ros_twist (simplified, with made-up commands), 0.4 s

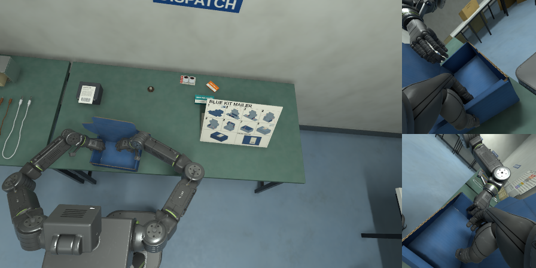R 482 -4 919, 0 0 -100, 10 100 0, 47, tips 13 10 104, 17 69 105, 3 69 105, -11 70 102, -23 72 92. L 493 149 843, -1 -2 -100, -1 100 -2, 16, tips 6 -10 104, 17 -36 103, 3 -39 104, -11 -40 103, -23 -39 91. Base. Camera 96 -260 2227, 36 -10 -93, 3 -99 12

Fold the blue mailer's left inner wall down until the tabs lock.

right_twist: {linear: {x: -0.015, y: 0.098, z: -0.136}, angular: {x: -0.01, y: -0.01, z: -0.26}}
right_gripper: {position: 0.048}
right_thumb: {thumb_x: 0.000, thumb_y: 0.000, thumb_z: 0.000}
right_index: {index_x: 0.000, index_y: 0.000, index_z: 0.000}
right_middle: {middle_x: 0.000, middle_y: 0.000, middle_z: 0.000}
right_ring: {ring_x: 0.000, ring_y: 0.000, ring_z: 0.000}
right_little: {little_x: 0.000, little_y: 0.000, little_z: 0.000}
left_twist: {linear: {x: 0.010, y: 0.024, z: 0.000}, angular: {x: 0.00, y: 0.00, z: 0.00}}
left_gripper: {position: 0.014}
left_thumb: {thumb_x: -0.010, thumb_y: 0.085, thumb_z: 0.017}
left_index: {index_x: 0.005, index_y: -0.043, index_z: 0.024}
left_middle: {middle_x: -0.001, middle_y: -0.016, middle_z: 0.004}
left_ring: {ring_x: -0.002, ring_y: -0.013, ring_z: 0.004}
left_little: {little_x: 0.000, little_y: -0.003, little_z: 0.000}
cmd_vel: {linear: {x: 0.000, y: 0.000}, angular: {z: 0.000}}
